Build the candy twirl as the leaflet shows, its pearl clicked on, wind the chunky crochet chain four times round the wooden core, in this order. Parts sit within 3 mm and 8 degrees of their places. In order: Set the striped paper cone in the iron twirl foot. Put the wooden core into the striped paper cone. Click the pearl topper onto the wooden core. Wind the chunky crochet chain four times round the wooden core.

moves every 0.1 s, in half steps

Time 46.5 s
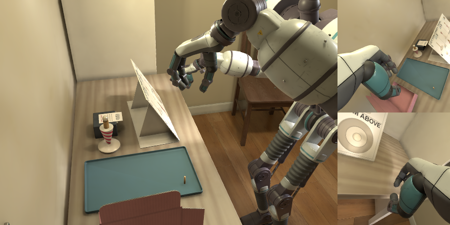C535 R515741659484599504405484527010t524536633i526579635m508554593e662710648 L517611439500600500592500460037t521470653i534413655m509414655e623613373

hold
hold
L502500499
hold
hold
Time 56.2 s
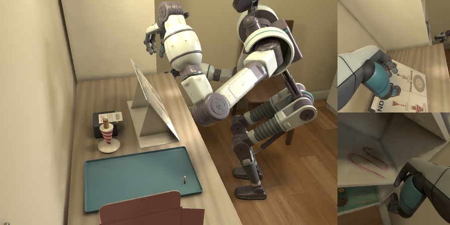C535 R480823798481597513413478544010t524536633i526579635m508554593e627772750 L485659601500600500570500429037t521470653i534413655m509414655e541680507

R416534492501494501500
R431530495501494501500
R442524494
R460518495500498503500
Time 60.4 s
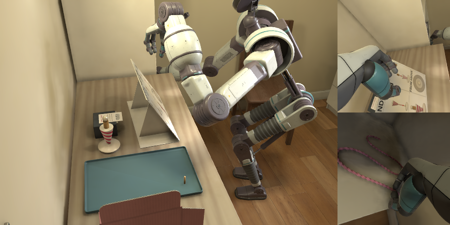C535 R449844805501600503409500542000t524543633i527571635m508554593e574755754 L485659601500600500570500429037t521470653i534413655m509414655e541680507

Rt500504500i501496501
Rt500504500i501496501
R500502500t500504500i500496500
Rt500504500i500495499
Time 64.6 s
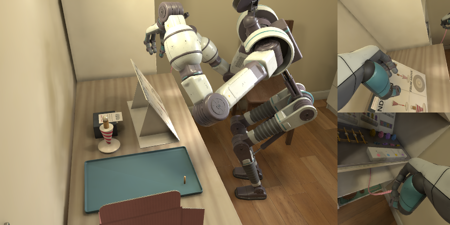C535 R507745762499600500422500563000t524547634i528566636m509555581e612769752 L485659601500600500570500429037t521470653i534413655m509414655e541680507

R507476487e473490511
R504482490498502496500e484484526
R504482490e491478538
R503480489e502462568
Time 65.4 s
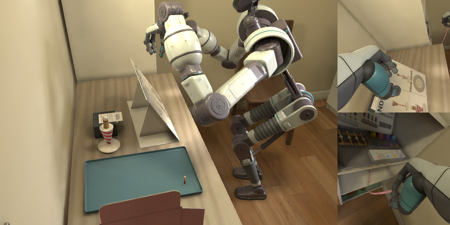C535 R510737757503600499424503565000t524547634i528566636m509555581e611751780 L485659601500600500570500429037t521470653i534413655m509414655e541680507

R507480487496500499500e496452551
R509468481497502497500e490418577
R514458477497504497500e485388594
R516454477496504496500e481380590
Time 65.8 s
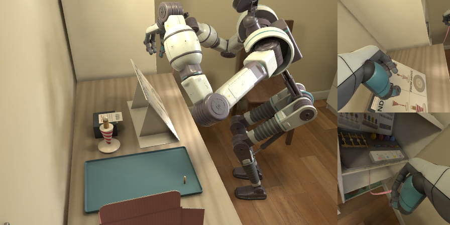C535 R512731753504600498425504566000t524547634i528566636m509555581e609735795 L485659601500600500570500429037t521470653i534413655m509414655e541680507

R516454474e479386574
R515452473496504496500e475388561
R516450471496504496500e472388553
R516448471496504496500e471390545
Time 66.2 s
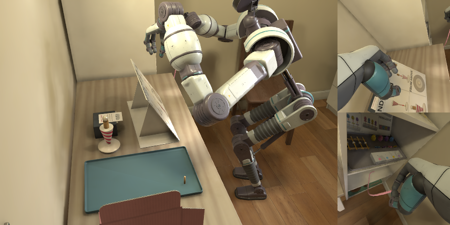C535 R516721748506600496427507568000t524547634i528566636m509555581e604712808 L485659601500600500570500429037t521470653i534413655m509414655e541680507

R518448473496504496500e471396536
R516450474494504497500e475408526
R515456476494502497500e479416519
R514456477496502496500e478422515
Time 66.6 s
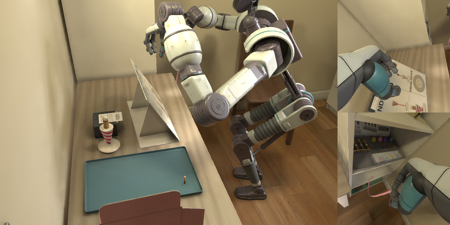C535 R520711742508599493429510569000t524547634i528566636m509555581e599693814 L485659601500600500570500429037t521470653i534413655m509414655e541681508

R514456477496504496500e476426510
R514458474496504496500e476430505
R512458476e479430502
R514458477497502497500e482430502
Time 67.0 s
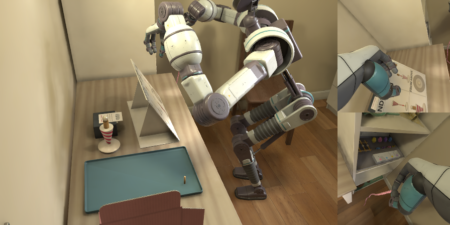C535 R522702737510599491431513571000t524547634i528566636m509555581e594678816 L485659601500600500570500429037t521470653i534413655m509414655e541680507

R515458478496504496500e483438503
R515456476e480438498
R515454476498504496500e477434495
R516452474498504496500e479432493
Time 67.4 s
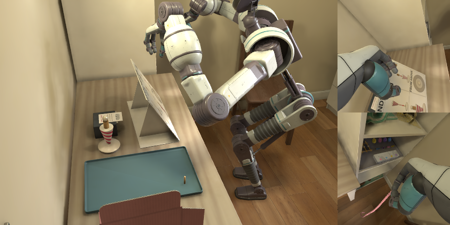C535 R526693732512599489433516573000t524547634i528566636m509555581e590664816 L485659601500600500570500429037t521470653i534413655m509414655e541680508

R518452473497504494500e481434493
R518448470496504496500e481432491
R519442468496504496500e481426488 Le503498497
R522438466497504494500e481424485
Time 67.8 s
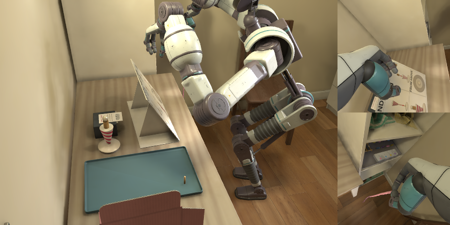C535 R530683725514598486436519574000t524547634i528566636m509555581e586650814 L485659601500600500570500429037t521470653i534413655m509414655e542680507

R523428461497506494500e478418479
R526418456496506493500e480408472
R530414451496506493500e481406468
R530414451496508493500e485408466
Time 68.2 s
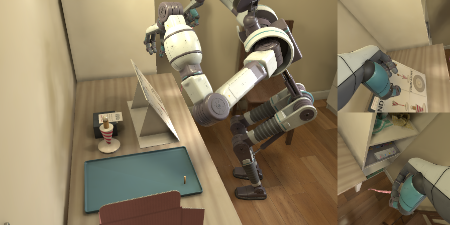C535 R536666716517597483440524576000t524547634i528566636m509555581e582632809 L485659601500600500570500429037t521470653i534413655m509414655e541680507

R527418454496508493500e492412468
R523430461496506493500e495428470
R519444468497504494500e497444475
R514456474e495460482
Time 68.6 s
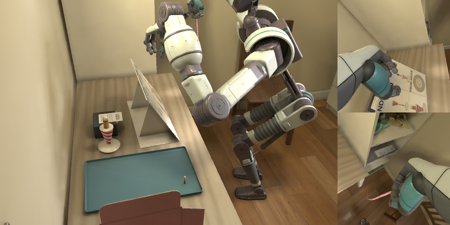C535 R541651708520596480445528578000t524547634i528566636m509555581e581616802 L485659601500600500570500429037t521470653i534413655m509414655e541680507

R509470481497502497500e500472486
R505486491
hold
hold
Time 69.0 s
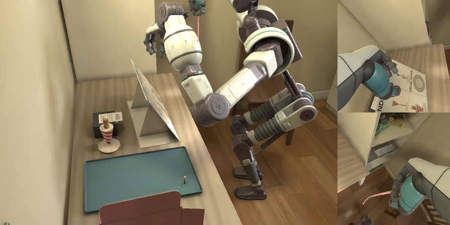C535 R543647705520595478446529579000t524547634i528566636m509555581e581613801 L485659601500600500570500429037t521470653i534413655m509414655e541680507

R499500501
hold
hold
hold
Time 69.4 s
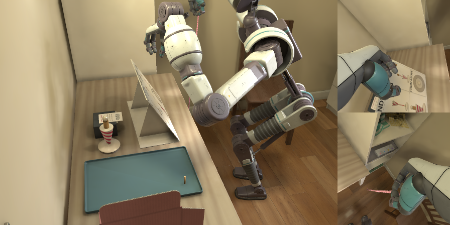C535 R542647705521595478446530578000t524547634i528566636m509555581e581613801 L485659601500600500570500429037t521470653i534413655m509414655e541680507

hold
hold
hold
hold
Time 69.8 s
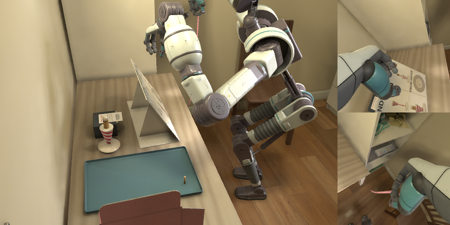C535 R542647705521595478446530578000t524547634i528566636m509555581e581613801 L485659601500600500570500429037t521470653i534413655m509414655e541680507

hold
hold
hold
hold
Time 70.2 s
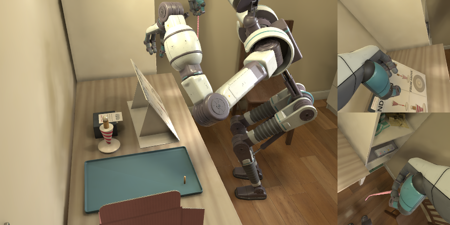C535 R542647705521595478446530578000t524547634i528566636m509555581e581613801 L485659601500600500570500429037t521470653i534413655m509414655e541680507

hold
hold
B500501501
B499503503
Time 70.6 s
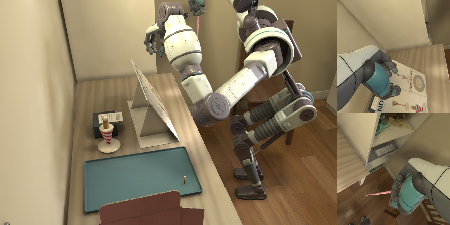C535 R542647705521595478445530578000t524547634i528566636m509555581e581613800 L485659601500600500570500429037t521470653i534413655m509414655e541680507

B498506506
B498510509
B497514513
B496518516
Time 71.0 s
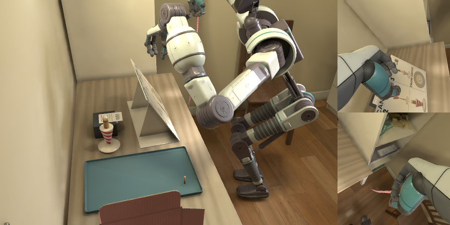C535 R541647699521595479444530577000t524547634i528566636m509555581e578613795 L487659594500600500572500431037t521470653i534413655m509414655e545680501

B495521519
B494524522
B493526525
B493529527
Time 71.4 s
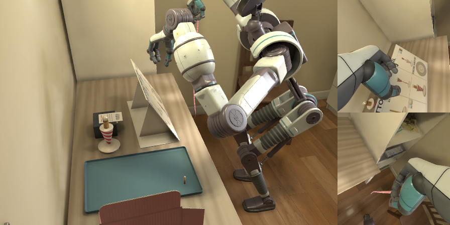C535 R540648683522595480439530573000t524547634i528566636m509555581e570613781 L492659574500600500576500435037t521470653i534413655m509414655e556680485

B492531529
B492534531
B491535533
B491537535
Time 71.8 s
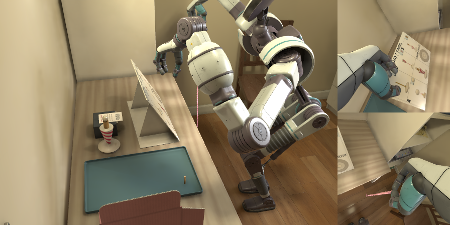C535 R540648659524595482433530568000t524547634i528566636m509555581e561613759 L502659546500600500582500442037t521470653i534413655m509414655e573680464

B490538536
B490540537
B489540537
B489540538
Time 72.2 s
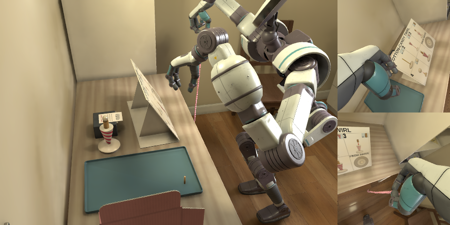C535 R542648631526595485426530560000t524547634i528566636m509555581e552613733 L516659515500600500587500451037t521470653i534413655m509414655e596680440

B490540538
B490540537
B490540536
B490539536
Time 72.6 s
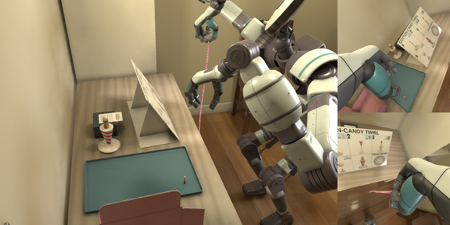C535 R547648602527595488420530552000t524547634i528566636m509555581e547613705 L535659484500600500592500461037t521470653i534413655m509414655e622680419

B490538535
B491536534
B491534532
B492532530
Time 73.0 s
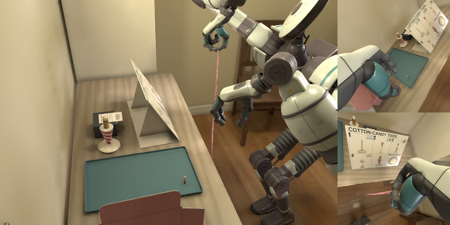C535 R555647577528595491415529544000t524547634i528566636m509555581e544613679 L554659458500600500596500471037t521470653i534413655m509414655e648680402

B493530528
B494527525
B494524523
B494521520
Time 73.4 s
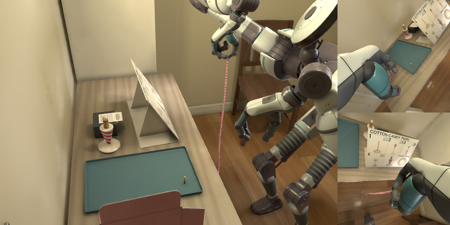C535 R563647559529595493412529537000t524547634i528566636m509555581e544613660 L571659440500600500597500478037t521470653i534413655m509414655e668680391

B495518517
B497515513
B498511510
B498508507
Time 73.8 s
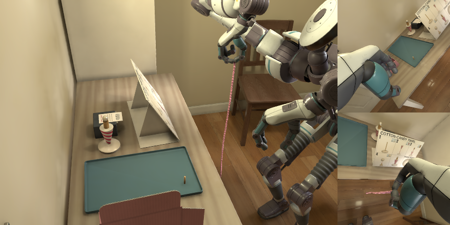C535 R568647549529595494410529533000t524547634i528566636m509555581e545613649 L580659431500600500598500482037t521470653i534413655m509414655e680680386

B499504504
hold
hold
hold
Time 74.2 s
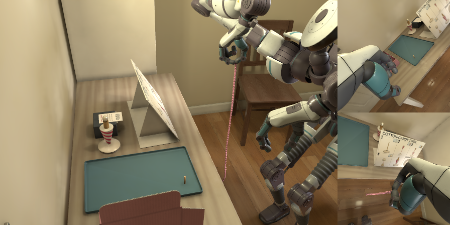C535 R568647547529595494410530533000t524547634i528566636m509555581e545613647 L582659429500600500598500482037t521470653i534413655m509414655e682680385

hold
hold
hold
hold
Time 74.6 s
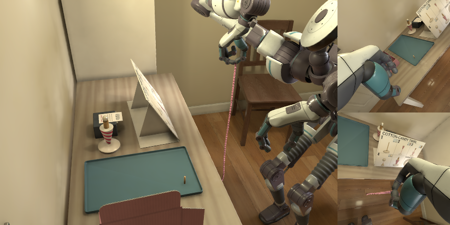C535 R568647547529595494410530533000t524547634i528566636m509555581e545613647 L582659429500600500598500482037t521470653i534413655m509414655e682680385

hold
hold
hold
hold
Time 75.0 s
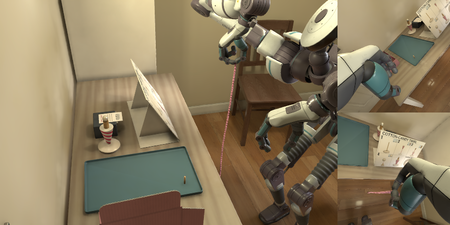C535 R568647547529595494410530533000t524547634i528566636m509555581e545613647 L582659429500600500598500482037t521470653i534413655m509414655e682680385

hold
hold
hold
hold
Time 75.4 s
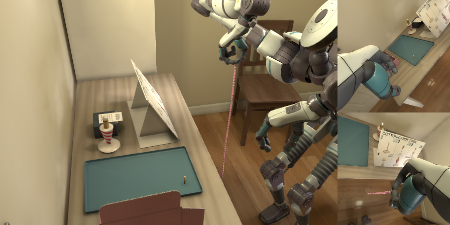C535 R568647547529595494410530533000t524547634i528566636m509555581e545613647 L582659429500600500598500482037t521470653i534413655m509414655e682680385

hold
hold
hold
hold
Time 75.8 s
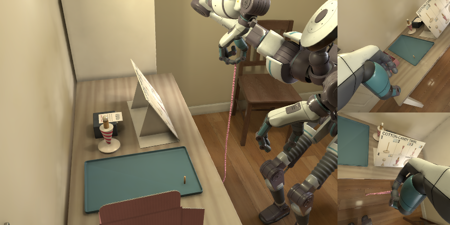C535 R568647547529595494410530533000t524547634i528566636m509555581e545613647 L582659429500600500598500482037t521470653i534413655m509414655e682680385

hold
hold
hold
hold
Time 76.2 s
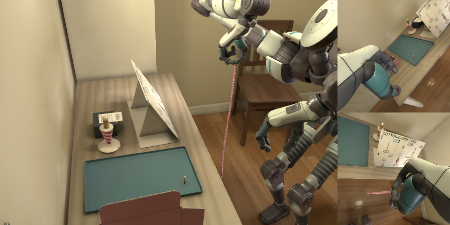C535 R568647547529595494410530533000t524547634i528566636m509555581e545613647 L582659429500600500598500482037t521470653i534413655m509414655e682680385

hold
hold
hold
hold
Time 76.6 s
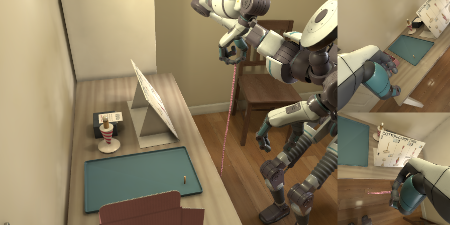C535 R568647547529595494410530533000t524547634i528566636m509555581e545613647 L582659429500600500598500482037t521470653i534413655m509414655e682680385

hold
hold
hold
hold
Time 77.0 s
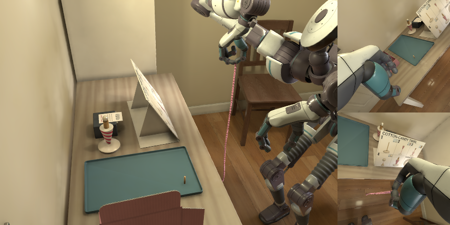C535 R568647547529595494410530533000t524547634i528566636m509555581e545613647 L582659429500600500598500482037t521470653i534413655m509414655e682680385

hold
hold
hold
hold
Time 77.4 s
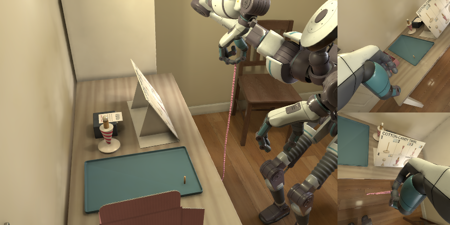C535 R568647547529595494410530533000t524547634i528566636m509555581e545613647 L582659429500600500598500482037t521470653i534413655m509414655e682680385

hold
hold
hold
hold
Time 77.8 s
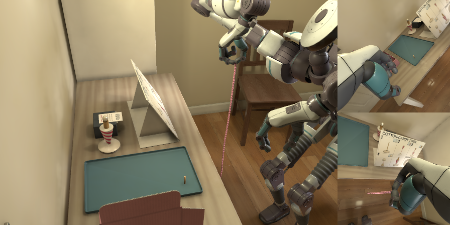C535 R568647547529595494410530533000t524547634i528566636m509555581e545613647 L582659429500600500598500482037t521470653i534413655m509414655e682680385

hold
E504493
E515470
E531438
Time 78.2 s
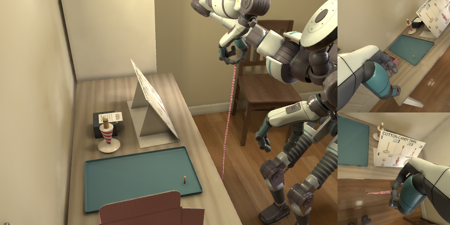C535 R568647547529595494410530533000t524547634i528566636m509555581e545613647 L582659429500600500598500482037t521470653i534413655m509414655e682680385

E546409
E552397
E547407
E532437
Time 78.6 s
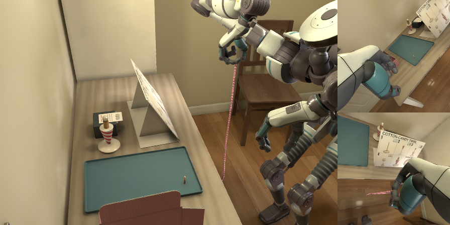C535 R568647547529595494410530533000t524547634i528566636m509555581e545613647 L582659429500600500598500482037t521470653i534413655m509414655e682680385

hold
hold
hold
hold
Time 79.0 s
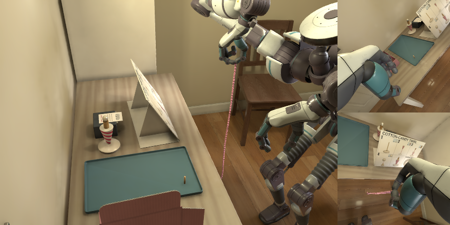C535 R568647547529595494410530533000t524547634i528566636m509555581e545613647 L582659429500600500598500482037t521470653i534413655m509414655e682680385

hold
hold
hold
hold
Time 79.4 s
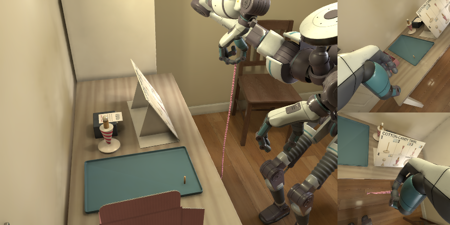C535 R568647547529595494410530533000t524547634i528566636m509555581e545613647 L582659429500600500598500482037t521470653i534413655m509414655e682680385

hold
hold
hold
hold
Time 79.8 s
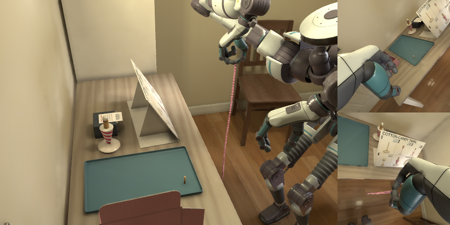C535 R568647547529595494410530533000t524547634i528566636m509555581e545613647 L582659429500600500598500482037t521470653i534413655m509414655e682680385

R512516479500498504500 L495520514514498499500t500503500i500497500m500497500
R523532456502498506500 L488540525528498496500t500507500i500494500m500493500
R533546434503498508500 L486554529534496497500t500510500i500491500m500490500
R536552422501498510500 L486554527536496497500t500509500i500491500m500491500
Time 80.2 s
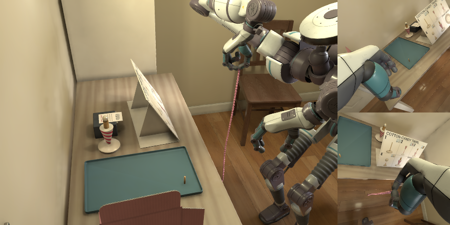C535 R572653540526597495409526532000t524547634i528566636m509555581e542609638 L580665435502599515599500484049t521476653i534407655m509407655e683686386

R538556421501496512500e482462394 L486554531536496497500
R538556421501496512500e484464387 L485554533536496497500
R530554418499496512500e489472381 L487554533536496497500
R518556415499496512500e489484381 L488556531536496497500
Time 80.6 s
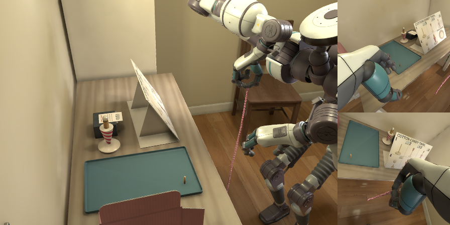C535 R579665523517598497406517530000t524547634i528566636m509555581e538602613 L577676443504591540599501487060t521482653i534402655m509402655e687697388

R505554412499496512500e491494385 L486556531536496497500
R492556413501496512500e492502391 L486556533536496497500
R480558418501496510500e493512403 L485556535536496497500
R476558424499496510500 L487558535536496497500
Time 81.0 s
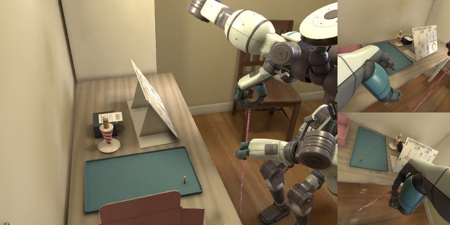C535 R578677505509600500404509527000t524547634i528566636m509555581e537602590 L574687450506578563599501490060t521482653i534402655m509402655e691709393

R475550434499498510500 L487556535536496497500
R478544444499498510500 L487558535536496497500
R481534454497498508500 L487554533534496497500
R485530463498498506500 L487552533532496496500
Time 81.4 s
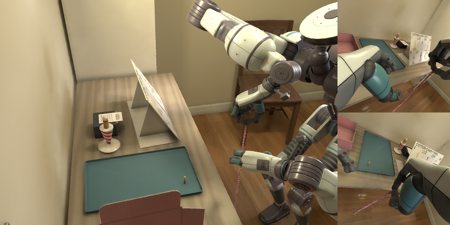C535 R573686493503600500403503525000t524547634i528566636m509555581e536606577 L572698458506559581600500493060t521482653i534402655m509402655e695722399

R486522471500498506500 L490544529528496498500
R490518477 L492538523524496498500
R495510486 L495522512514498499500
R498504494498500502500
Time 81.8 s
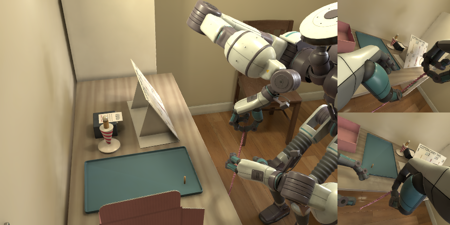C535 R571690487501600500403501525000t524547634i528566636m509555581e536608571 L570705463505544589600500495060t521482653i534402655m509402655e697731405

hold
hold
hold
hold
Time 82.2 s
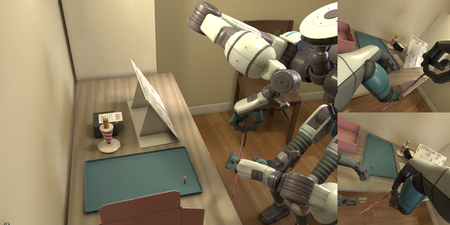C535 R571690487500600500403500524000t524547634i528566636m509555581e536608571 L570705464505544589600500495060t521482653i534402655m509402655e697731405

hold
hold
hold
hold
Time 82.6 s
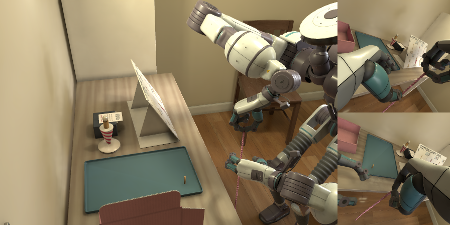C535 R571690487500600500403500524000t524547634i528566636m509555581e536608571 L570705463505544589600500495060t521482653i534402655m509402655e697731405

hold
hold
hold
hold
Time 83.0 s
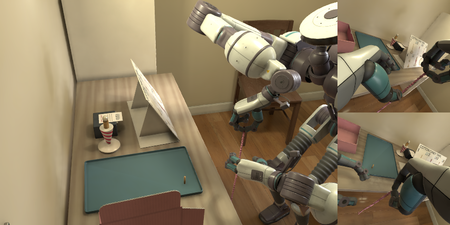C535 R571690487500600500403500525000t524547634i528566636m509555581e536608571 L570705463505544589600500495060t521482653i534402655m509402655e697731405

hold
hold
hold
hold
